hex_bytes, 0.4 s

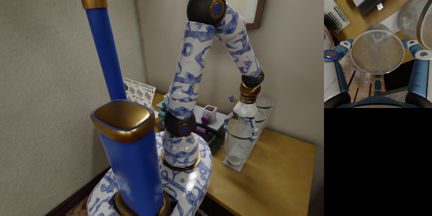R 321 492 574, 0 100 0, 98 0 -21, 115, tips 0 -67 147, 57 32 147, -56 31 147. Base. Camera 716, -4 52 85, 100 8 0

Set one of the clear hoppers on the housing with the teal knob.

8007B76048008008004BB800800800800800800800800800800800800
